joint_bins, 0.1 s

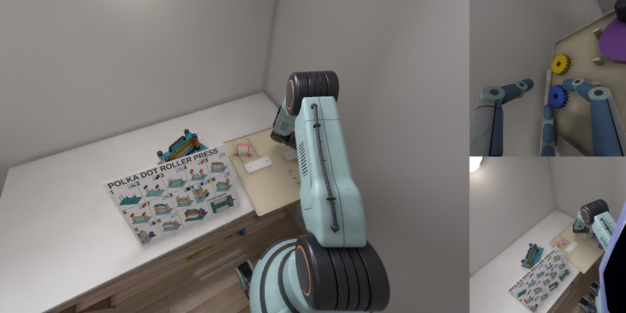R joints 27 59 94 -62 66 -24, 291 -400 32, -59 -64 -49, 33 36 -87, 52, tips 0 -35 147, 30 18 147, -28 18 146. Torso joints 290. Base. Head -26 54. Camera 37 179 732, 52 -25 -81, -44 -90 0

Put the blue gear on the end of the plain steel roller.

128 128 128 128 128 128 83 128 128 128 126 126 128 131 125 128 128 128 128 128 128 128
